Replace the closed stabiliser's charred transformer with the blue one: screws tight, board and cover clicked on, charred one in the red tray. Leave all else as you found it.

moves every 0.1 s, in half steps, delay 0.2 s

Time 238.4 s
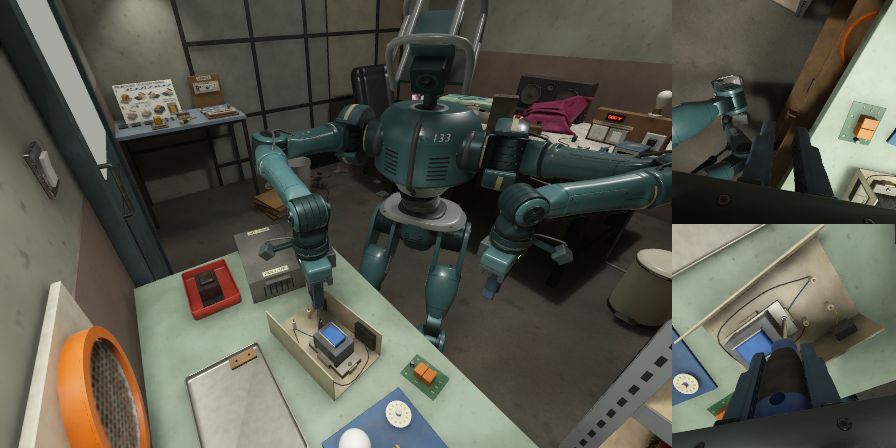C534 R482629369500600500486500599031e454570438 L575626368499600500428500431017e650566377

R499508502502618499500e502490501
R498508501502620499500
R499508502502620499500
R499508502502620499500
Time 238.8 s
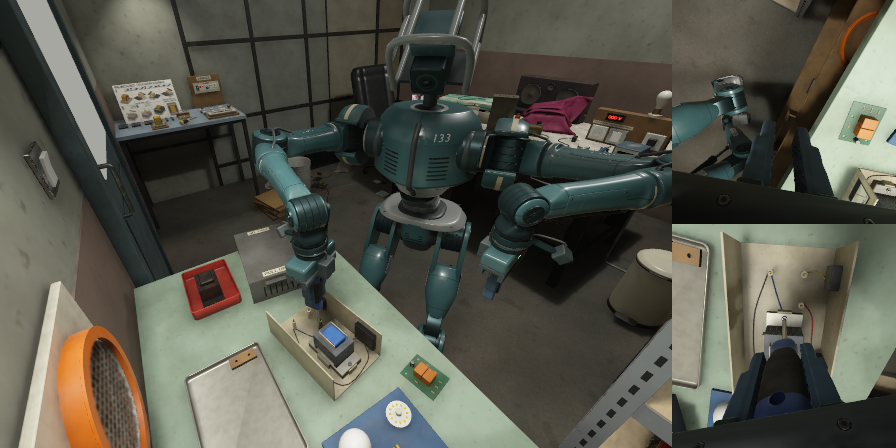C534 R482629369500600500567500574031e454568439 L575626368499600500428500431017e650566377

R499508502502618499500
R499508502502620499500
R501508502502620499500
R501508502502618499500
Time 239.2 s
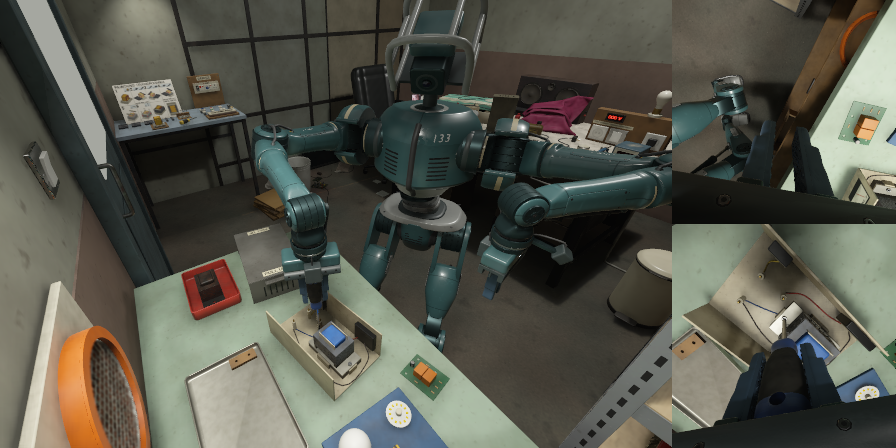C534 R482629369500600500600500495031e454566439 L575626368499600500428500431017e650566378

R502508501502618499500e504488501
R502508501502618499500e506484500
R502508501502620499500
R502508501502620499500
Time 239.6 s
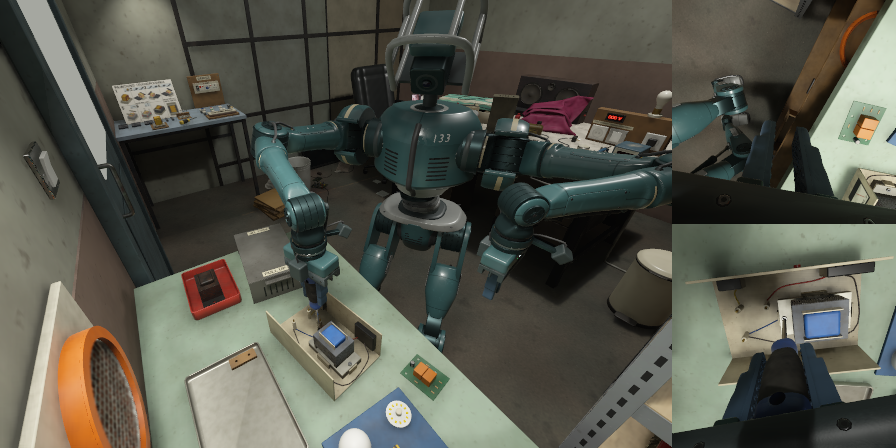C534 R482629369500600500561500421031e455563439 L575626368499600500428500431017e650566378

R502508501502620499500
R502508501501618498500
R502506501501610498500
R502500501501570498500
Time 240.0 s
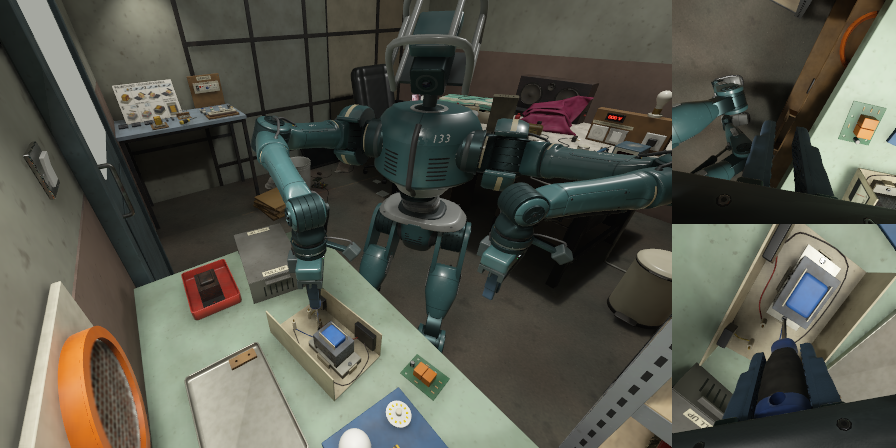C534 R482629370500600500478500403031e456561439 L575626368499600500428500431017e650566378

R502492501502526501500
hold
R500494500
hold
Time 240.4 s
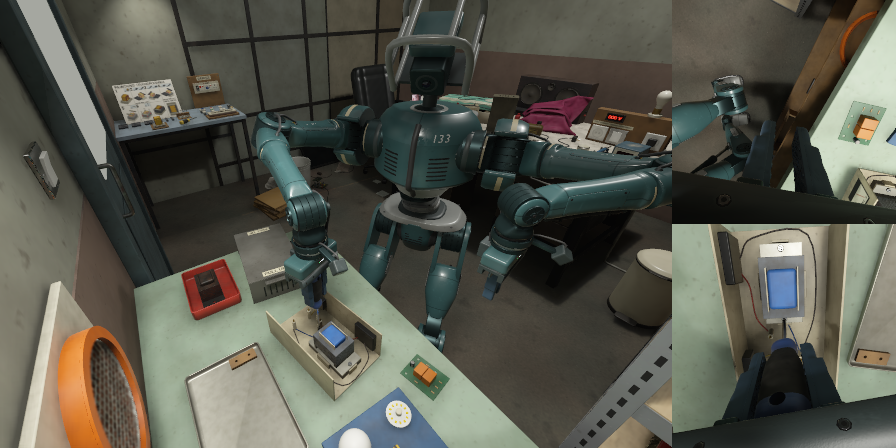C534 R482629370500600500440500420031e457559439 L575626368499600500428500431017e650567378

hold
R500498500498452499500
R500498500498402499500
R498500499500384500500
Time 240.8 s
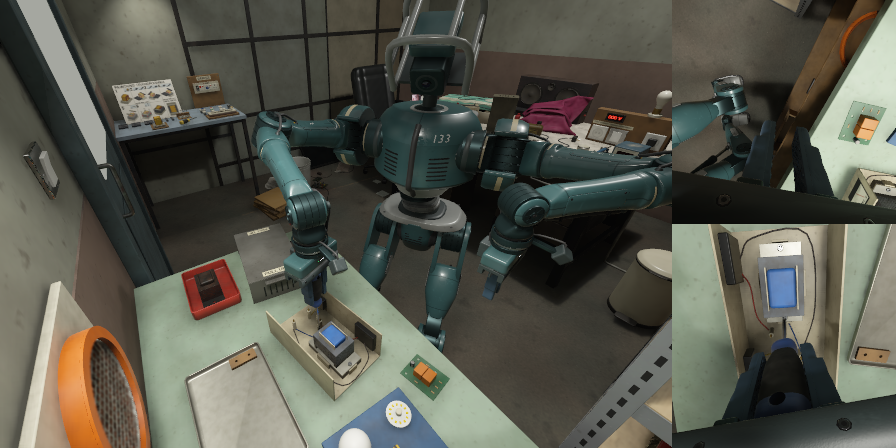C534 R482628370500600500443500418031e456560439 L575626368499600500428500431017e650566378

R500500500500386500500
R500500500498384501500
R499500502498382501500e495506503
R498500499500382500500
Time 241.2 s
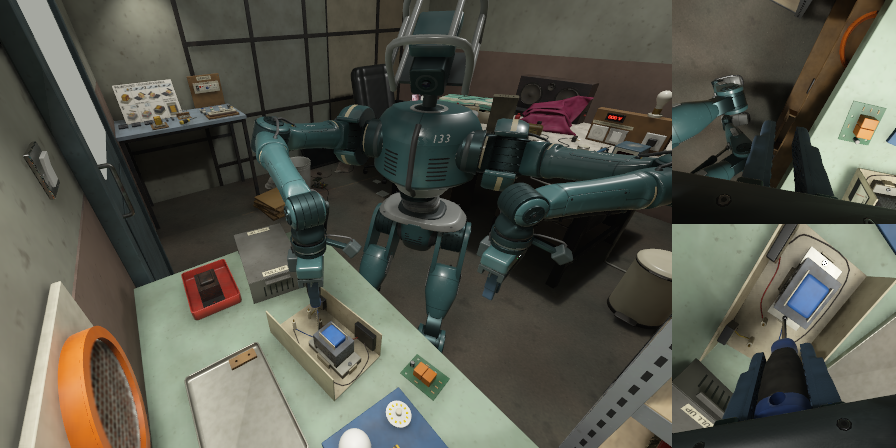C534 R482628369501600500524500403031e455563439 L575626368499600500428500431017e650566378

R499500498500384500500
R500500500498382499500
R500500500498384501500
R500500500498382501500
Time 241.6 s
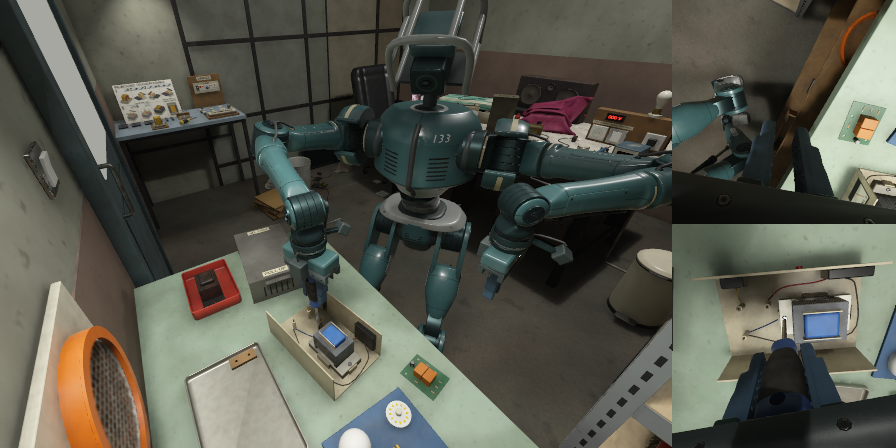C534 R482628369500600500590500456031e454565439 L575626368499600500428500431017e650566378

R501500498500384500500
R500500500500382500500e501504498
R500500500498382499500
R500498500498384501500
